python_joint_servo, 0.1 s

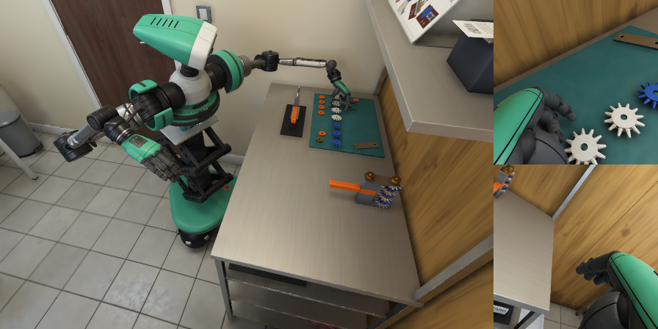R joints 144 111 -92 130 -83 72 -172, 415 -365 252, 30 9 -95, 92 25 31, 96, tips 15 -12 123, 21 106 124, 4 106 125, -13 107 122, -28 104 102. L joints 5 81 12 61 116 -61 -17, 494 631 37, 11 -43 -90, -97 -25 -1, 46, tips 15 -5 124, 15 -89 126, 6 -44 74, -10 -40 66, -21 -39 60. Torso joints 165. Base. Camera 961 -575 815, -49 50 -71, 73 69 -1
right.servo_j([2.513, 1.935, -1.606, 2.273, -1.452, 1.256, -3.003])
right.gripper.move(0.096)
right.move_thumb(0.015, -0.012, 0.123)
right.move_index(0.021, 0.106, 0.124)
right.move_middle(0.004, 0.106, 0.125)
right.move_ring(-0.013, 0.107, 0.122)
right.move_little(-0.028, 0.104, 0.102)
left.servo_j([0.094, 1.418, 0.214, 1.070, 2.021, -1.057, -0.292])
left.gripper.move(0.046)
left.move_thumb(0.015, -0.005, 0.124)
left.move_index(0.015, -0.089, 0.126)
left.move_middle(0.006, -0.044, 0.074)
left.move_ring(-0.010, -0.040, 0.066)
left.move_little(-0.021, -0.039, 0.060)
torso.move(0.165)
base.move(0.000, 0.000, 0.000)

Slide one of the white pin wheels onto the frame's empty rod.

left.servo_j([0.119, 1.402, 0.175, 1.066, 2.021, -1.040, -0.307])
left.move_index(0.016, -0.089, 0.126)
left.move_little(-0.021, -0.039, 0.059)
